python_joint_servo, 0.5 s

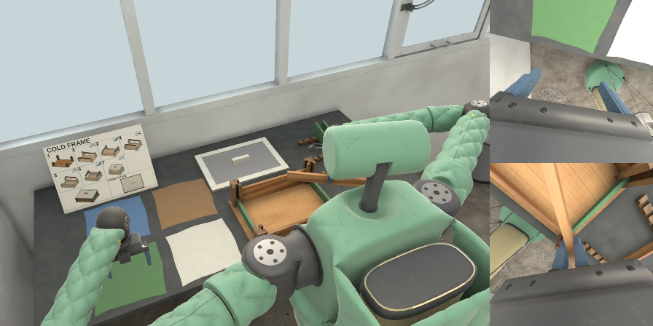R joints 95 63 -102 137 86 -83 16, 528 -247 191, -1 -1 -100, 84 -55 0, 12. L joints 89 109 -90 136 -91 89 -153, 395 570 232, 0 0 -100, 0 -100 0, 110. Torso joints 701. Base. Camera -419 497 1235, 72 -29 -63, -39 -92 -3
right.servo_j([1.651, 1.108, -1.780, 2.383, 1.494, -1.456, 0.284])
right.gripper.move(0.012)
left.servo_j([1.559, 1.900, -1.580, 2.379, -1.581, 1.553, -2.666])
left.gripper.move(0.110)
torso.move(0.701)
base.move(0.000, 0.000, 0.000)

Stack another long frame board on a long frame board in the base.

right.servo_j([1.635, 0.902, -1.762, 2.426, 1.492, -1.451, 0.176])
right.gripper.move(0.000)
left.servo_j([1.561, 1.901, -1.577, 2.381, -1.579, 1.555, -2.665])
